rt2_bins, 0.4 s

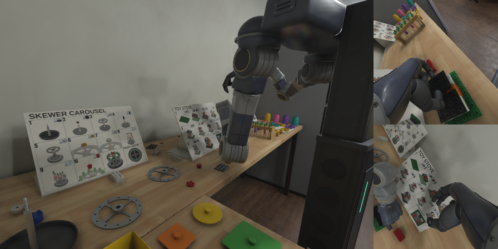R 456 -96 354, 0 0 -100, 68 74 0, 38, tips 15 20 125, 24 73 126, 6 73 126, -10 40 66, -22 39 59. L 369 -57 65, -1 1 -100, -23 97 1, 20, tips 17 -23 107, 17 -70 108, 6 -45 63, -10 -43 56, -22 -42 51. Base. Camera -285 678 373, 83 -52 -21, -53 -85 2

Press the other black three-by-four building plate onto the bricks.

0 128 128 128 128 128 128 154 128 128 128 128 128 128 128 128 128 128 128 128 128 128 128 127 128 120 129 127 126 242 128 128 128 128 128 128 128 128 128 128 128 128 128 128 128 128 128 128
